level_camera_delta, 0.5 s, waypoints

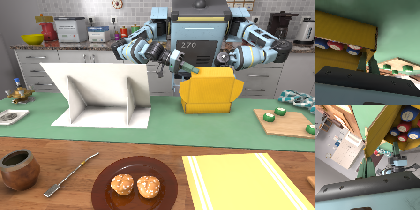R 168 234 806, 88 35 -33, -1 70 71, 2. L 344 393 873, 1 78 -62, 100 1 2, 9. Base. Camera 442, 0 44 90, 100 0 0

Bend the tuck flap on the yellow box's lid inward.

R497520500416501497502 L501502500500500500498 B500500500
